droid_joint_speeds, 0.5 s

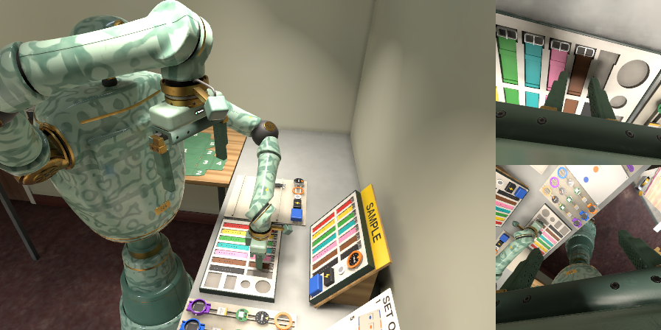R joints 142 22 -117 73 -89 122 -173, 464 -158 583, 3 0 -100, -10 -99 0, 110. L joints 67 27 -101 87 90 -80 114, 424 124 45, 0 0 -100, 41 -91 0, 31. Torso joints 471. Base. Camera 790 -491 885, -46 70 -55, 83 55 -1

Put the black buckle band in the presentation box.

[0.00, 0.00, 0.00, 0.00, 0.00, 0.00, 0.00, 0.00, 0.11, 0.59, -0.01, 0.61, 0.02, -0.07, 0.01, 0.72, 0.000, 0.000, 0.000, 0.000]
